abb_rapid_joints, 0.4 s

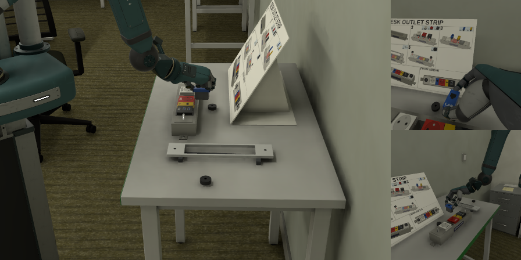R joints -82 46 119 -40 52, 111 585 955, -40 51 -76, 74 67 6, 25, tips 15 19 124, 14 73 125, 6 44 65. Torso joints 739. Base. Camera 1156 -211 1536, -71 52 -48, 60 80 -2
MoveAbsJ [-81.5,46.5,118.6,-40.5,51.9], vmax, fine, tool0;
g_MoveTo 24.9;
Set_thumb [15.1,18.7,124.3];
Set_index [14.4,73.3,125.3];
Set_middle [6.4,43.7,65.4];
Set_torso [739.3];
Set_base [0.0,0.0,0.0];

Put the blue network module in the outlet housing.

MoveAbsJ [-89.3,46.4,115.8,-33.2,51.8], vmax, fine, tool0;
g_MoveTo 10.1;
Set_thumb [16.0,32.8,121.4];
Set_index [16.0,60.0,122.3];
Set_middle [6.3,45.5,62.4];
Set_base [0.3,0.0,0.0];
